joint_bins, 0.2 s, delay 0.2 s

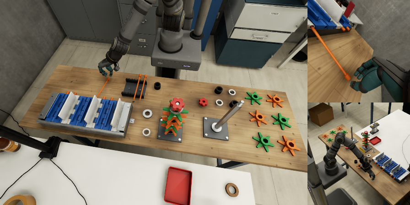R joints 9 23 -35 126 -58 18 105, 316 -319 27, 1 0 -100, 0 -100 0, 15, tips 13 24 104, 18 51 105, 3 52 105. Torso joints 494. Base. Camera 818 16 652, -50 -8 -86, -15 99 0

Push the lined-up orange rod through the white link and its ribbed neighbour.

127 128 128 128 128 128 129 33 128 129 128 128 128 128 128 128 128 128 128 128 128
